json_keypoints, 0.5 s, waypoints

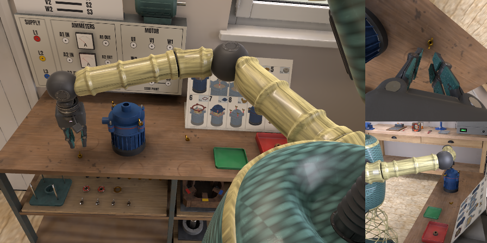R 730 285 59, 14 -2 -99, 12 99 -1, 26. Base. Camera -17 257 693, 71 -35 -62, -38 -92 7
{"arm": {"points": [714.1, 287.7, 178.1, 727.6, 262.2, 59.4, 733.3, 307.8, 59.1]}, "base": [0.0, 0.0, 0.000]}

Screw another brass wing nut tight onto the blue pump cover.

{"arm": {"points": [715.7, 287.7, 144.4, 729.6, 262.7, 25.6, 734.9, 308.4, 25.5]}}
